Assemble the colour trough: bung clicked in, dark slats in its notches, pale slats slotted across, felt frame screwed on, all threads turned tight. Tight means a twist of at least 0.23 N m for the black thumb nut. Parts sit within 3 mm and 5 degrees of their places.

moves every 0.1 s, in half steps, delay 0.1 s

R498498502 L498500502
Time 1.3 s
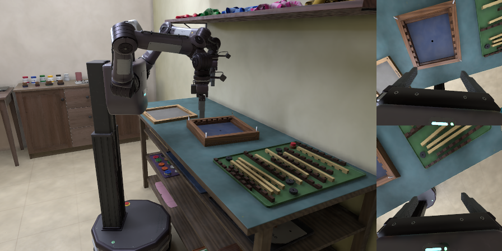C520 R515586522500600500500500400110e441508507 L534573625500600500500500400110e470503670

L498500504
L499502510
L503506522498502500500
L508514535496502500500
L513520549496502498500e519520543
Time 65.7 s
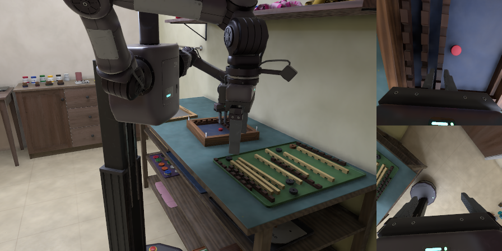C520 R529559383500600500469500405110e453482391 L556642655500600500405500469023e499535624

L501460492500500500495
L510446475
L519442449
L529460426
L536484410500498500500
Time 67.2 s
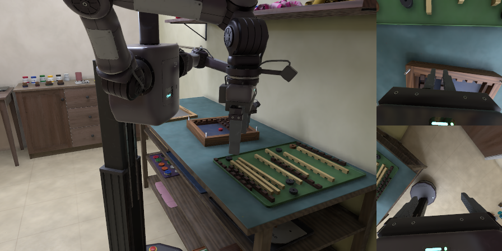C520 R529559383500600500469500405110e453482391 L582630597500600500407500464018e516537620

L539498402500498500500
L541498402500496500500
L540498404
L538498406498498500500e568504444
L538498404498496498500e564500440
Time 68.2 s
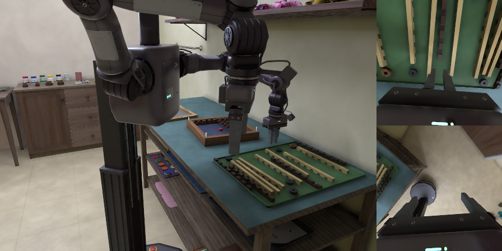C520 R529559383500600500469500405110e453482391 L605630543500600500409500459018e552538589

L533522422
L524542437
L512546465
L503538488
L498520502
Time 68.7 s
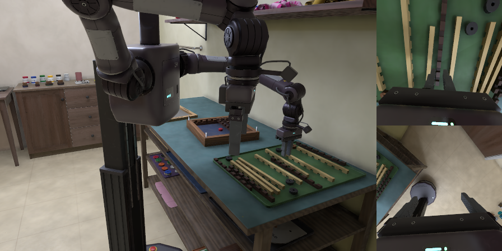C520 R529559383500600500469500405110e453482391 L613636524499600500409499458018e560540567

hold
hold
hold
hold
L498500502
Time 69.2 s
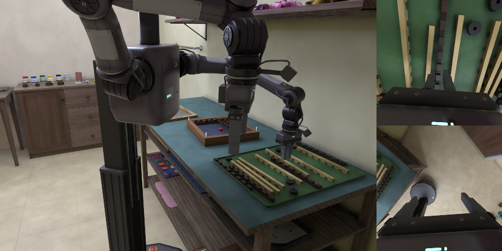C520 R528559383500600500469500405110e453482391 L613640524500600500409500458018e560541567

L498500504
L498500506
hold
hold
hold
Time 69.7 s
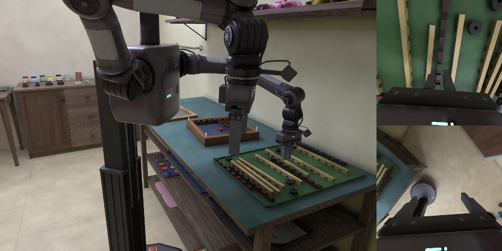C520 R528559383500600500469500405110e453482391 L613640524500600500409500458018e560542567

L498514500
L498530500
L496534500500500498500
L498528500
L498520502
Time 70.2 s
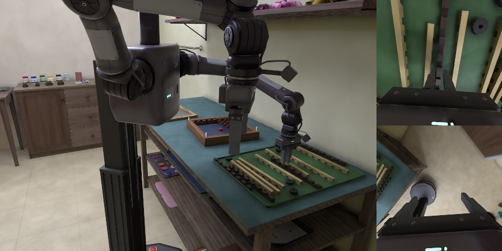C520 R529559383500600500469500405110e453482391 L613647524500600500409500458018e560544566

L498516502
hold
L498500502
L498498502500500500482
hold
hold
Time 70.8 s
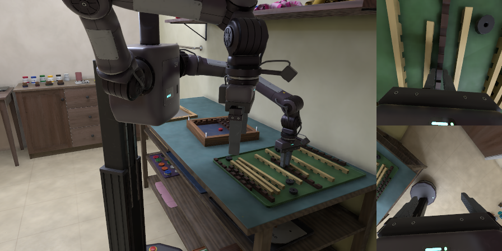C520 R528559383500600500469500405110e453482391 L613650524500600500409500458018e560547565

hold
hold
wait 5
L496476502
L496450502
L498424502
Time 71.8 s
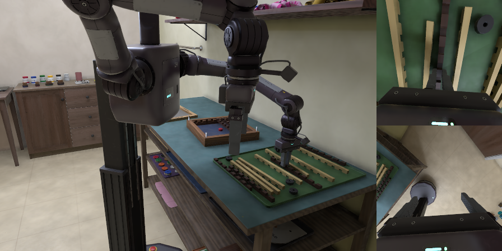C520 R529559383500600500469500405110e453482391 L613648524500600501409500458012e560546565

L491408509e499454522
L478416537e489452547
L463440568e475454569
L454470589e464470584
L447490597498502500500e454488587
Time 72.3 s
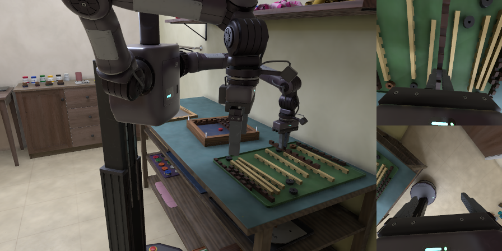C520 R528559383500600500469500405110e453482391 L610629529501600501409501458012e557533579

L447500599498504500500e448498583
L449500597
L447500597500504500500
L447498597
L445498597500504500500
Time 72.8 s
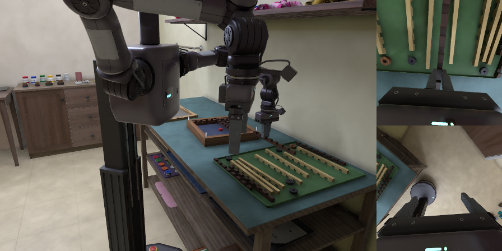C520 R529559383500600500469500405110e453482391 L597627556501600499408501460012e541532603

L445498597
L447500597498502500500
L447500597498504500500
L449498597500504500500
L449498597500502500500
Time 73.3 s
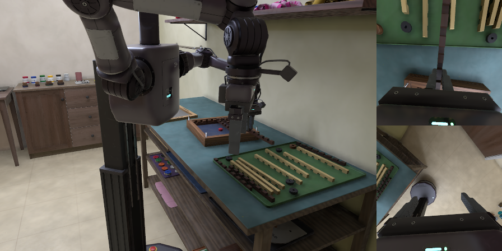C520 R528559383500600500469500405110e453482391 L583627583501600498407500463012e517537619

L448498595500502500500
L446498595500504500500
L446498595e437492512
L448498595500502500500e447474509
Re502500500 L448498595500504500500e458464503
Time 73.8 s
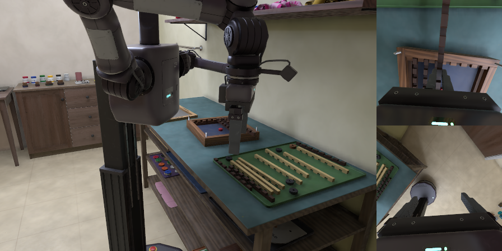C520 R529559383500600500469500405110e453482391 L567627613501600497406500466012e496539625

L450498595e466462500
L450498595500502498500e474466498
L450500595500502498500
L452508589
L455520579500502500500
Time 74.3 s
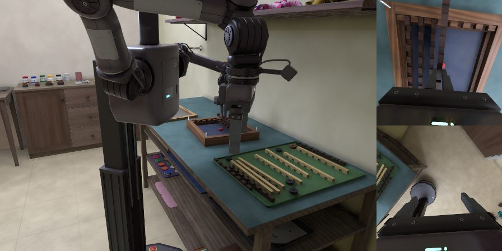C520 R529559383500600500469500405110e453481391 L555627637501600497405500469012e486530625

L471530550
L487532521
L496520506
hold
hold
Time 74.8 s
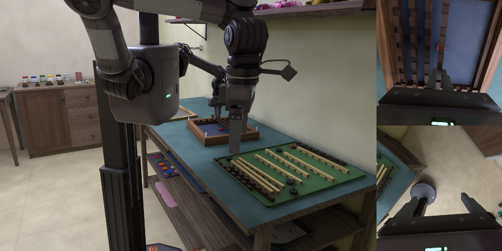C520 R529559383500600500469500405110e453482391 L547634652501600496405500470012e487530625

L496496498
L496498498
L498502498
L498508498
L498510498
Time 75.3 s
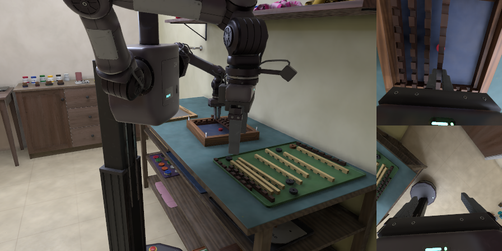C520 R528559383500600500469500405110e453482391 L547634652501600497405500470012e487530625

L496508498
L498508498
L498508498
L496508500
L496508502
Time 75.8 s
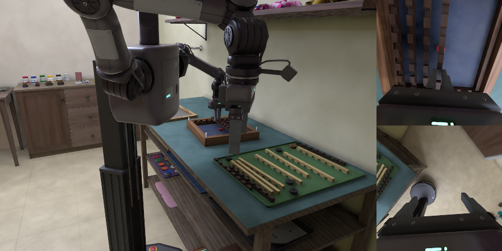C520 R529559383500600500469500405110e453482391 L547637652501600497405500470012e489530625

L498510500
L498510498
L496508498502500500500
L498506498504500500500
L498506498506500502500
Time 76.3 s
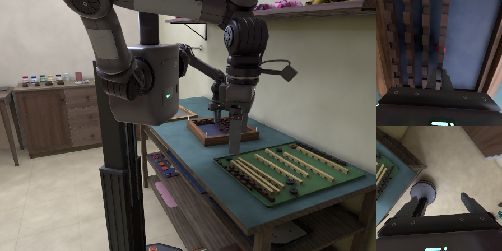C520 R529559383500600500469500405110e453482391 L547640652501600497405500470012e490531625

L498504498
L498502498
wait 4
L496498498
hold
L496498496
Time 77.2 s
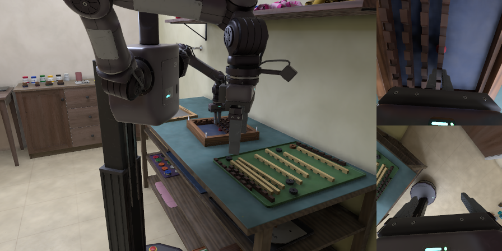C520 R529559383500600500469500405110e453482391 L547642652500600500405500470012e491531625

hold
hold
L496498498500500500511
hold
hold
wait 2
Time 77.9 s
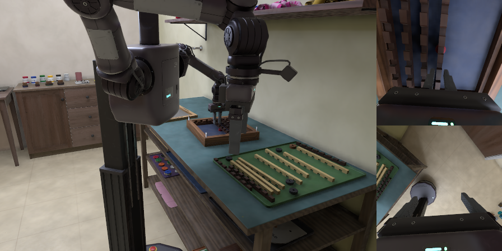C520 R529559383500600500469500405110e453482391 L547642652500600500405500470023e490531625

hold
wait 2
L498478498
L499456492500500500494e478496501
L500442466
L502442438500498500500
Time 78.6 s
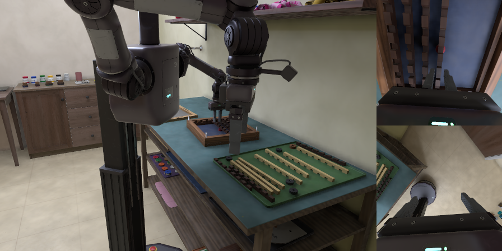C520 R529559383500600500469500405110e453481391 L547638651500600500405500470023e488530625

L504462414500498500500
L507486398
L507498392500498500500e500510500
L507500390498496500500e502512502
L507500390498496500500e512510503
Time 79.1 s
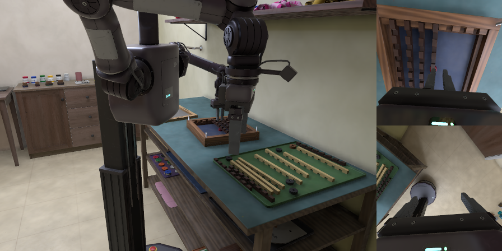C520 R529559383500600500469500405110e453482391 L549630628500600501405500469017e482529625

L505498390500496500500e526508502
L505498390e534514502
L507498392498498500500
L507500392498496500500
L507500390500496500500
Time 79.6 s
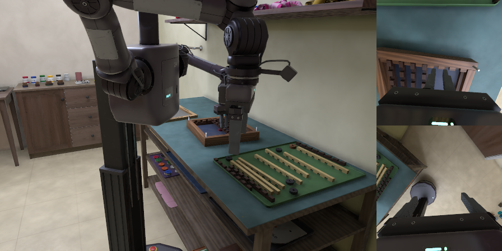C520 R529559383500600500469500405110e453481391 L551630597500600500406500465017e489532625

L507498390500496500500
L507498392
L507498392498496500500
L507498392
L505498392500496500500
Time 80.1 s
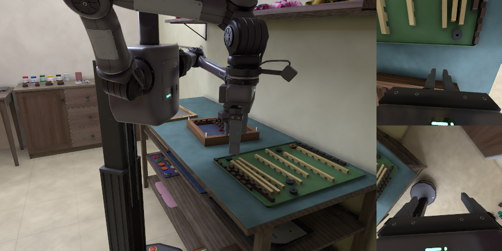C520 R529559383500600500469500405110e453481391 L553630570500600500407500463017e510536622

L505500392
L507500392500496500500e605516431
L507498390e602506421
L507498390500496500500e596494412
L505498392e589478400
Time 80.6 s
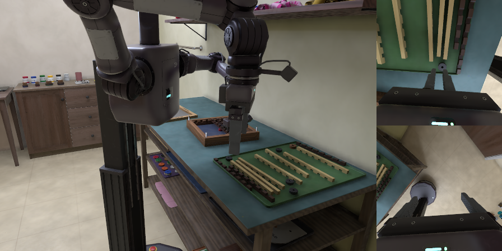C520 R529559383500600500469500405110e453482391 L556630537500600500409500459017e538541605

L507498392498498500500e579462393
L507502394498498500500e563470390
L506520408e547496399
L503540426
L501546458
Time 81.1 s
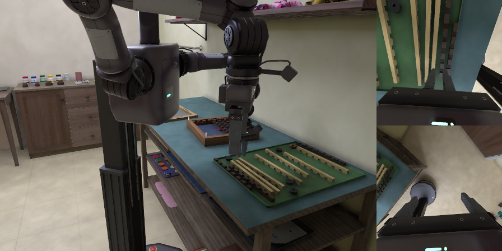C520 R528559383500600500469500405110e453481391 L558632508500600500410500457017e558535576

L501540486
L500522502
L498506504
hold
hold
